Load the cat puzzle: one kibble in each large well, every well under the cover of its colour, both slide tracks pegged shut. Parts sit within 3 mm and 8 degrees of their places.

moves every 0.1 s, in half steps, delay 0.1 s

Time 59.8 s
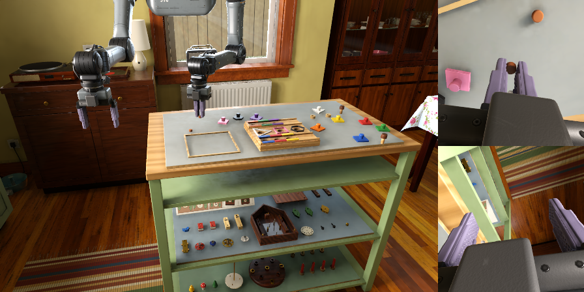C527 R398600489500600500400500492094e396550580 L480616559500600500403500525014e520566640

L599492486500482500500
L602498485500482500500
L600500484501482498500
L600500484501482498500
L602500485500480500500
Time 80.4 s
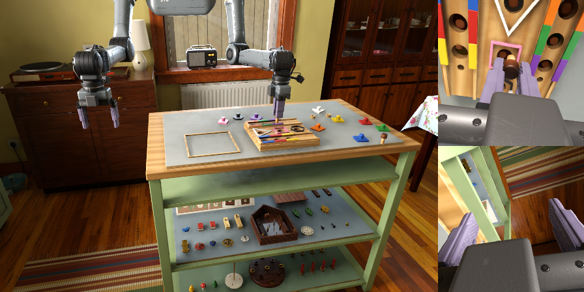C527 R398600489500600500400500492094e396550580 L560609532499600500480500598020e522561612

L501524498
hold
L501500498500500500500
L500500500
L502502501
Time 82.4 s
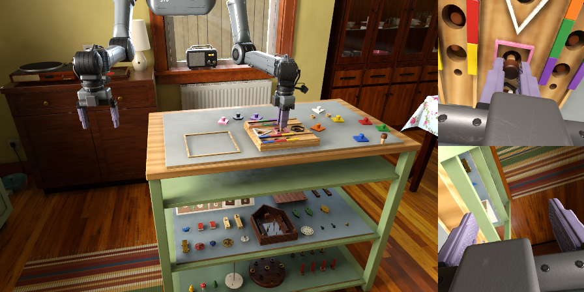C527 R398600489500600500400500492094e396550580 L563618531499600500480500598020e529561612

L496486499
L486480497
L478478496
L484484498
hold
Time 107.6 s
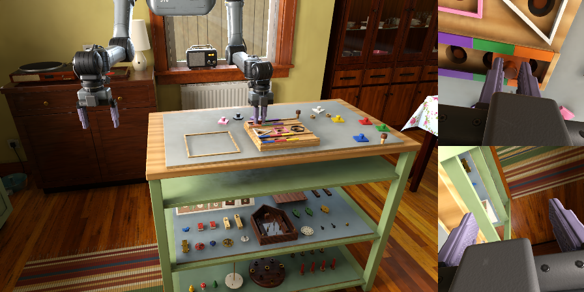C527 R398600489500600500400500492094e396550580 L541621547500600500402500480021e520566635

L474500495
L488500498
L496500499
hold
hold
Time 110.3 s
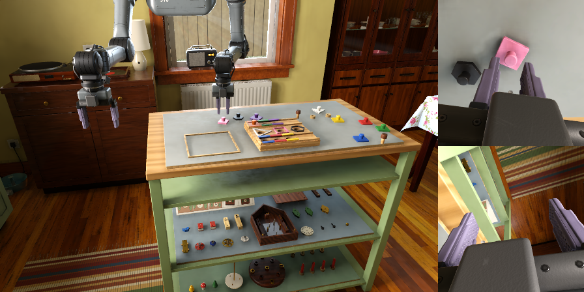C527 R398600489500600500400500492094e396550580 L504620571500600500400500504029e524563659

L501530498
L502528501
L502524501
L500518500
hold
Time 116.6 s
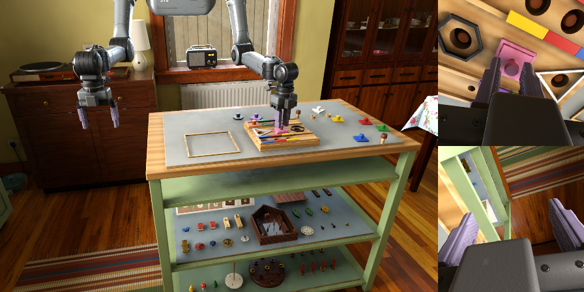C527 R398600489500600500400500492094e396550580 L563617532500600500410500456027e528562614

L556474566500506500503
L568488581500506500500
L566496580500504500500
L566498580500504500500
L568500581500506500500
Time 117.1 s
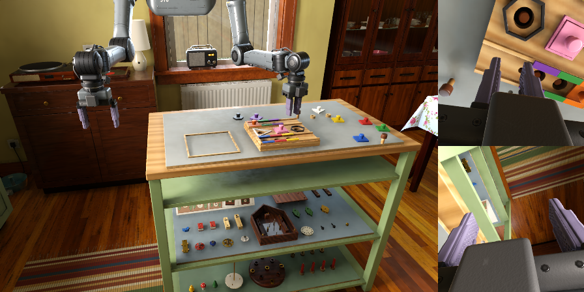C527 R398600489500600500400500492094e396550580 L579612551500600500409500460030e528564624

L568500581500506500500
L566500580500506500500
L566500580
L567502583501504498500
L568500581503506499500
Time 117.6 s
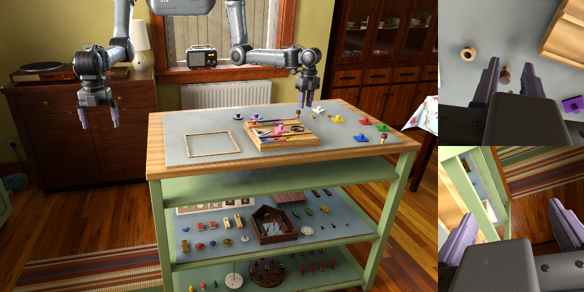C527 R398600489500600500400500492094e396550580 L597612573500600499407499464030e527565630

L568500581502506501500
L568500579500506500500
L566502580500506500500
L563512577501504498500
L557520569501504498500
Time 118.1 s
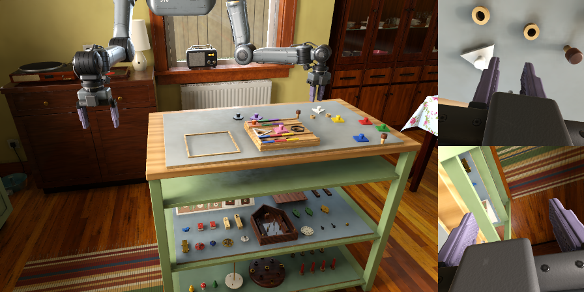C527 R398600489500600500400500492094e396550580 L616613595499600500405499470030e532564630

L539530549500504500500
L521530525
L505520508
hold
hold
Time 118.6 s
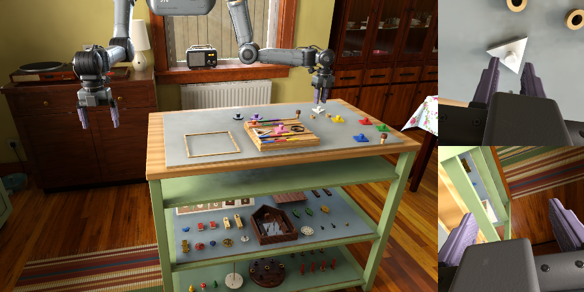C527 R398600489500600500400500492094e396550580 L623619604500600500404499472030e537563631

hold
L501514498
L501526498
L500530500
L500530500
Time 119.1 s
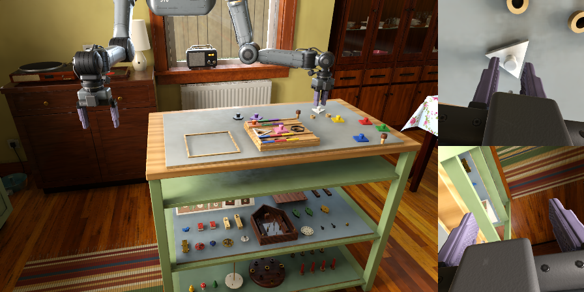C527 R398600489500600500400500492094e396550580 L623623604500600500404499472030e537563631

L502524501
L500516500
hold
L500502500
L500500500500500500484
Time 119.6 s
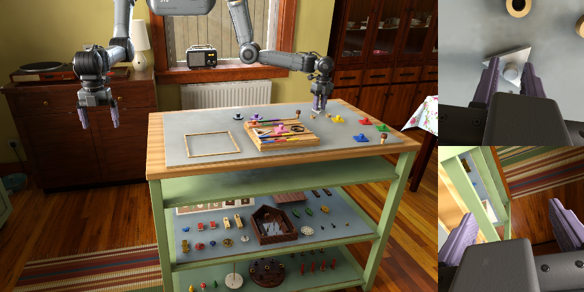C527 R398600489500600500400500492094e396550580 L623628604500600500404500472030e537563631

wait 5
L500500500500500500496
hold
hold
L501474498
L497446497
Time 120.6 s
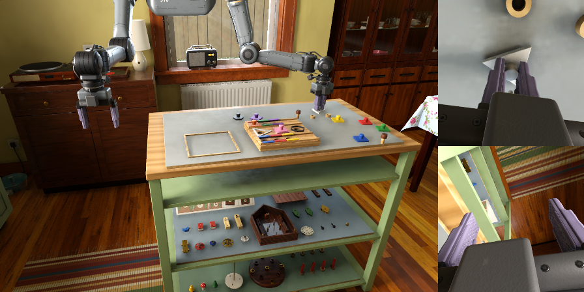C527 R398600489500600500400500492094e396550580 L623628604500600500404500472017e537563631

L483426483499502497500
L464424465
L443444446498502499500
L431468433498502499500
L423488426498502499500
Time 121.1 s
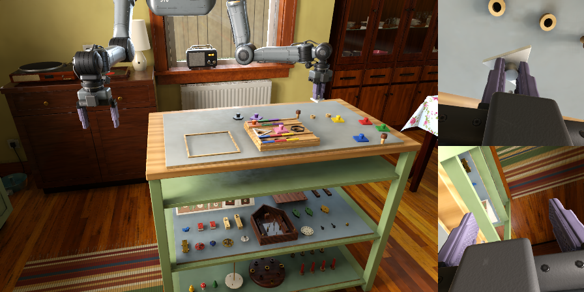C527 R398600489500600500400500492094e396550580 L616610597502600499404501473017e531564631

L419498425498502499500
L421502425498502499500
L421500425498502499500
L421500425498502499500
L421500425496502499500
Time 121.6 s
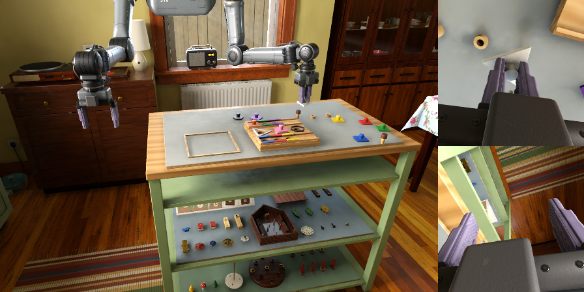C527 R398600489500600500400500492094e396550580 L595609577503600498403502475017e522565634

L423502426496502499500
L423500426498502499500
L424498424498502499500
L422500424496502499500
L421500425
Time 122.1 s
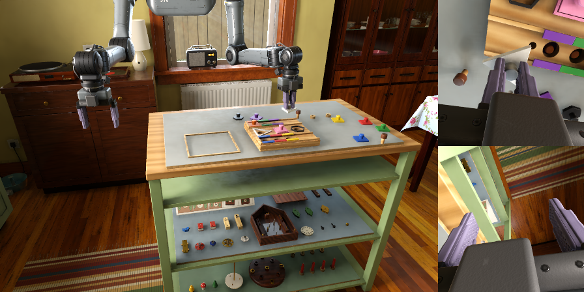C527 R398600489500600500400500492094e396550580 L573609556505600496403504476017e522566634

L423500426498504499500
L424500424498504499500
L423504426498502499500
L426514429496502499500
L433526439
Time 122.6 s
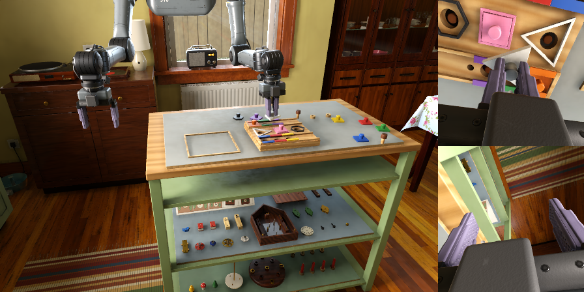C527 R398600489500600500400500492094e396550580 L552609536506600494402505478017e525565626

L460536464
L485538488
L500524500
hold
L500500500
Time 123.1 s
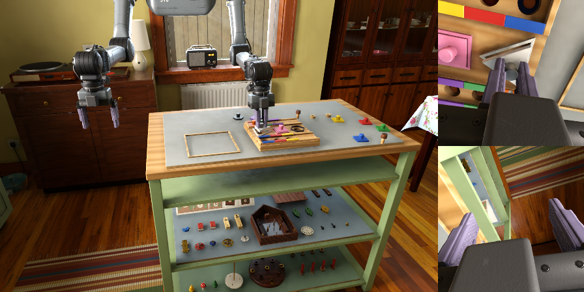C527 R398600489500600500400500492094e396550580 L542617527506600493402505479017e525564620

hold
hold
L500506500
L500512500
L497510503
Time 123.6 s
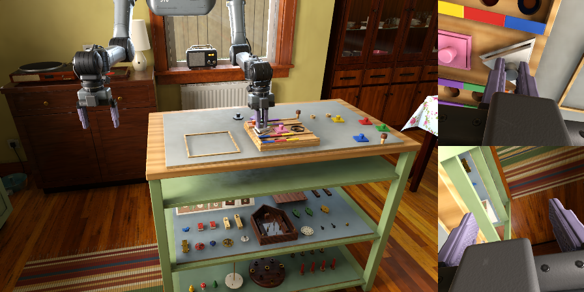C527 R398600489500600500400500492094e396550580 L542618527506600493402505479017e524564621

L496506505
L497504503502500501500
L499506502503500503500
L501508498510500508500
L503508497513500511500
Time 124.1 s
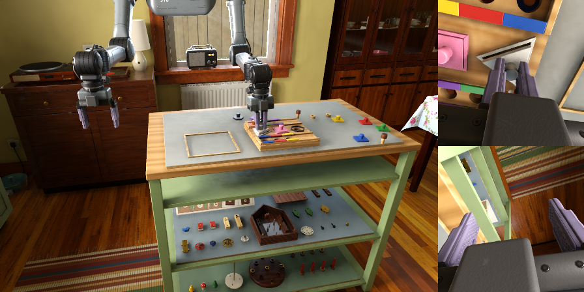C527 R398600489500600500400500492094e396550580 L542620528505600494402504479017e524564621

L503504497508500507500
hold
hold
L500500500500500500510
L500500500500500500509
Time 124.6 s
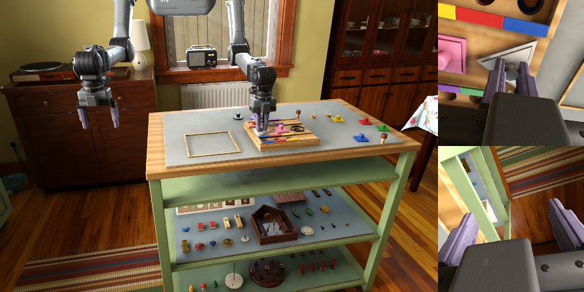C527 R398600489500600500400500492094e396550580 L542621527500600500402500479017e522563616

hold
hold
L500496500
L500474500
L500452500
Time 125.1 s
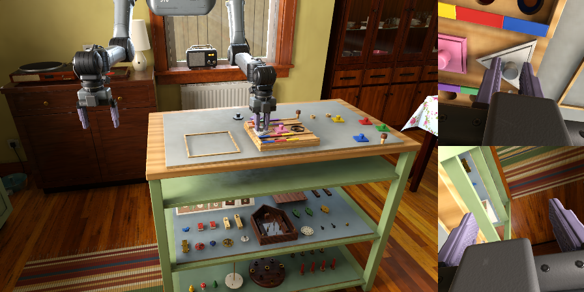C527 R398600489500600500400500492094e396550580 L542620527500600500402500479026e522563616

L501446498
L500454500
L500474500
L500492500
hold
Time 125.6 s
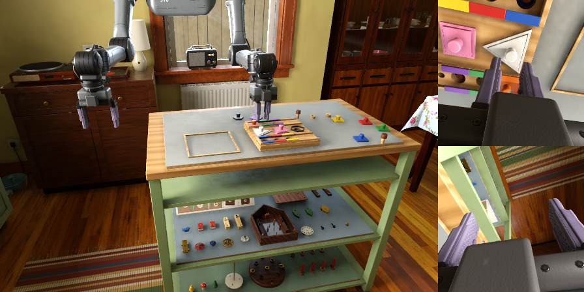C527 R398600489500600500400500492094e396550580 L542609527500600500402500479026e523563616

hold
B503500500
B511501501
B522503501
B534504501
B545506501
